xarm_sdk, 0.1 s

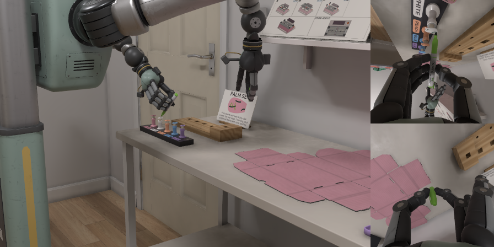R 574 -210 182, 6 9 -99, 49 86 10, 5, tips 0 -12 144, 23 89 140, 0 10 145, -23 78 145. L 465 107 121, 18 -72 -67, 97 24 0, 6, tips 0 13 144, 23 -11 146, 0 -11 146, -23 -11 146. Base. Camera -445 -1340 448, 55 80 -23, 83 -56 -1
right.set_servo_cartesian([574.1, -210.5, 182.1, 174.1, 0.3, 150.2])
right.set_gripper_position(33)
right.move_thumb(0.0, -12.2, 143.6)
right.move_index(23.0, 88.9, 140.1)
right.move_middle(0.0, 10.4, 145.5)
right.move_ring(-23.0, 77.6, 144.9)
left.set_servo_cartesian([464.9, 107.1, 121.1, -179.9, 48.3, 104.0])
left.set_gripper_position(39)
left.move_thumb(0.0, 12.9, 144.2)
left.move_index(23.0, -10.6, 145.7)
left.move_middle(0.0, -10.7, 146.1)
left.move_ring(-23.0, -10.7, 146.3)
base.move(0.0, 0.0, 0.0)

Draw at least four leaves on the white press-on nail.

right.set_servo_cartesian([574.2, -210.6, 182.1, 174.1, 0.3, 150.2])
right.set_gripper_position(0)
right.move_thumb(0.0, 18.2, 124.8)
right.move_index(23.0, 89.8, 139.5)
right.move_middle(0.0, -34.6, 108.5)
left.set_servo_cartesian([465.6, 103.9, 117.7, -179.9, 48.2, 104.0])
left.set_gripper_position(0)
left.move_thumb(0.0, -17.4, 127.0)
left.move_index(23.0, 8.3, 136.1)
left.move_middle(0.0, 9.1, 136.4)
left.move_ring(-23.0, 10.0, 135.5)
base.move(-0.1, -0.1, 0.0)
